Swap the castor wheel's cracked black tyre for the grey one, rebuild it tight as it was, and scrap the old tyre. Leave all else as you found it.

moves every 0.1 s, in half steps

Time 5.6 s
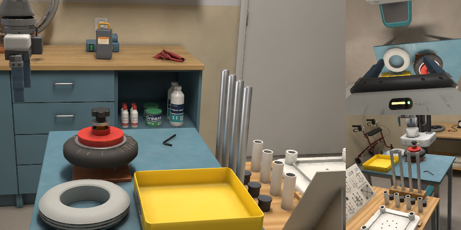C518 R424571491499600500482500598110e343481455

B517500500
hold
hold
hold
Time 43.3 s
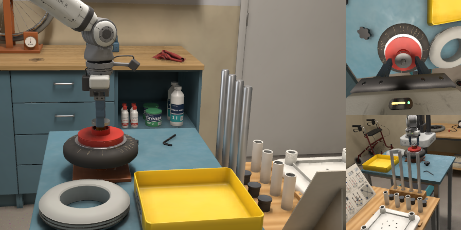C518 R457601536500600500511500401063e392496489

hold
hold
hold
hold
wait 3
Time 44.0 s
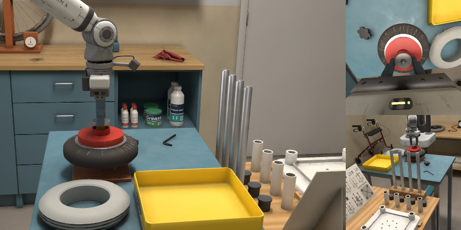C518 R458601536500600500511500401047e392496489

R500476500
R500456500
R498448500
R494460504
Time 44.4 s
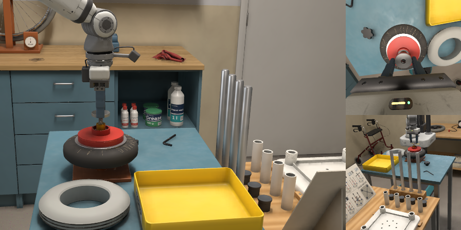C518 R457595536501600500511500401047e390495487

R482474521
R463488541
R441502565
R426512580
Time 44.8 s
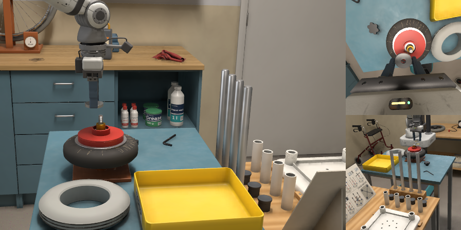C518 R451591544501600500511500401047e386494489

R420530588
R422546586
R432570577
R441588567
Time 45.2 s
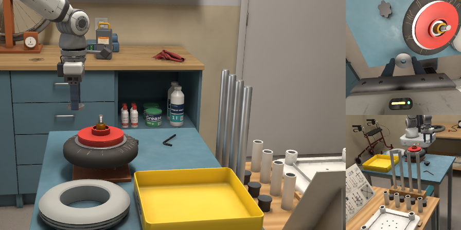C518 R435601561501600499511499401047e383497499

R456606551
R469614536
R482610521
R491596511
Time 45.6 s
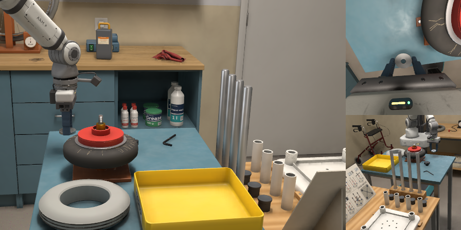C518 R428623570500600499511499401047e386505511

R496570504
R498544500
R498526498
R500520498
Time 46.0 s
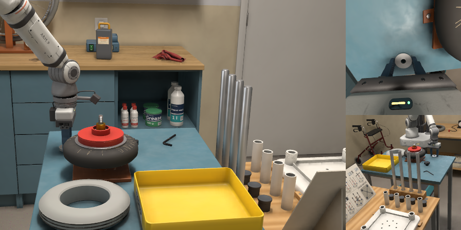C518 R427635570500600500511500401047e389510516

hold
hold
R500502500
hold
R500500500
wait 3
R500500500500500500515
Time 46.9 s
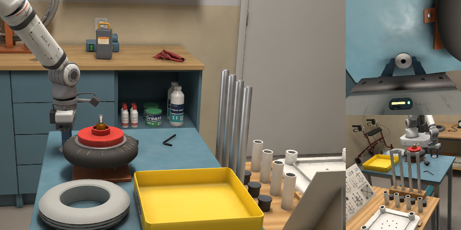C518 R427636570501600500511500401047e390511516

hold
hold
hold
R500490500
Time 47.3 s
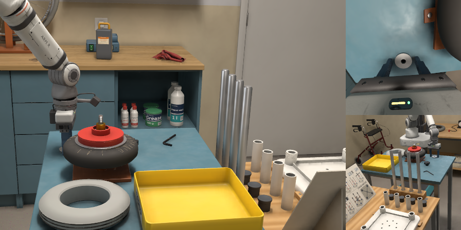C518 R427636570501600500511500401062e390511516

R500468500
R502438498500500500474
R506406494
R515386483
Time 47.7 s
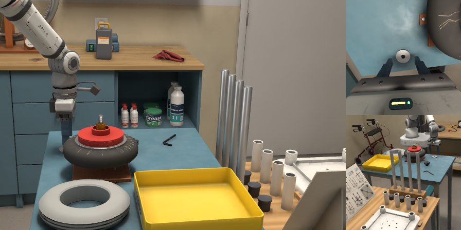C518 R428624570501600500511500401060e387506511

R526378470
R539384455
R554398440
R567418425
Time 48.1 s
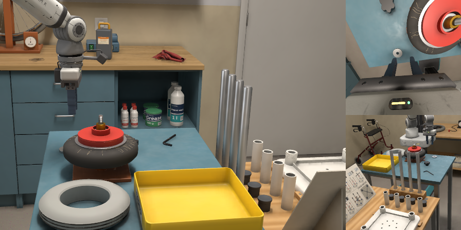C518 R434603563501600500511500401036e383496499

R578442412
R582464410
R578482414
R565496427
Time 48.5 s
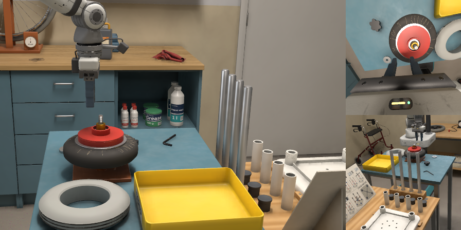C518 R451592543500600500511500401036e387494489

R544506451
R524520474
R509542491
R502556498
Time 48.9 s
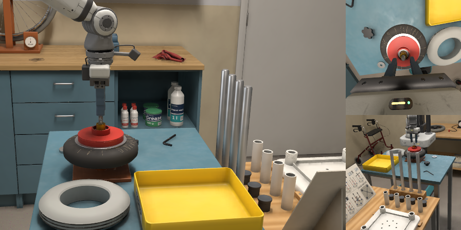C518 R458596536500600500511500401036e391495487

R500552500
R498538500
hold
R500504500500500500474
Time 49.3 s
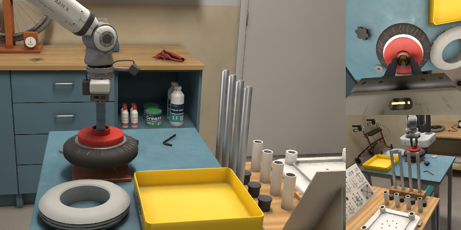C518 R458604536500600500511500401036e393497489

hold
hold
hold
hold
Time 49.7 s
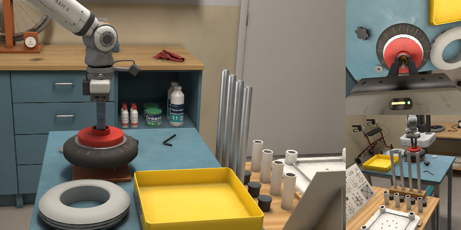C518 R458604536500600500511500401023e393497489

hold
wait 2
R500474500
R500448500
R498430500
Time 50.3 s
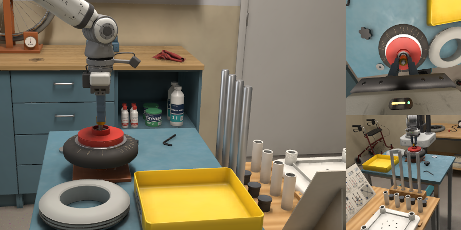C518 R458598536500600500511500401023e392496488

R498434500
R499452514
R498474532
R499494568
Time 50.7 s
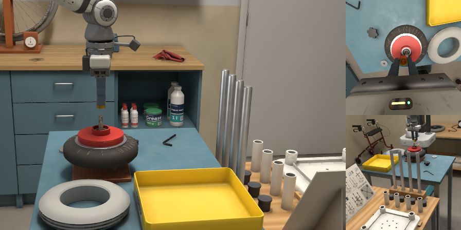C518 R457589541500600500511500401023e389494488

R499506598
R499522618
R497538625
R497562617
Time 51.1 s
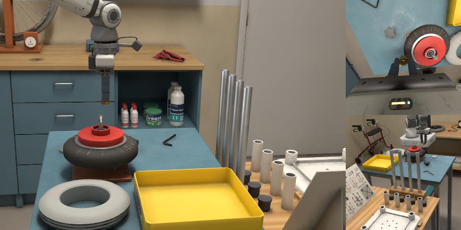C518 R457595565500600499511499401023e394503501

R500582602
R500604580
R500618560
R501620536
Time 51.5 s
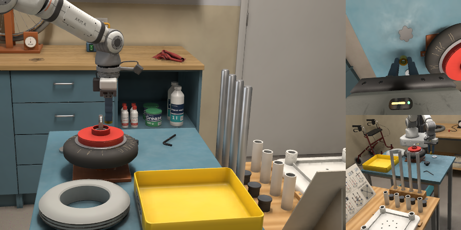C518 R457616580500600499511499401023e400518516

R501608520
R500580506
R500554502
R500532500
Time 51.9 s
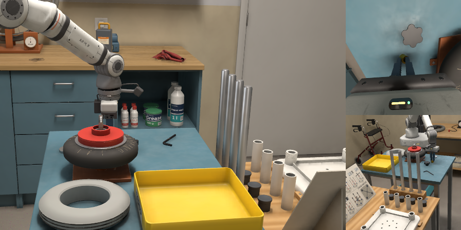C518 R457631582501600500511500401011e404527521

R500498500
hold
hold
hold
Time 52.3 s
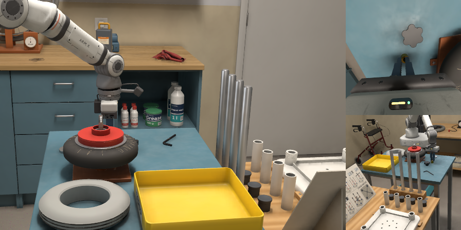C518 R457631582500600500511500401010e404527521

R500498498
R500498498500500500526
hold
hold
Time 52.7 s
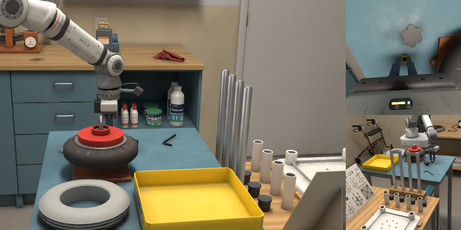C518 R457630582500600500511500401023e404526521

hold
hold
hold
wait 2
R500476500
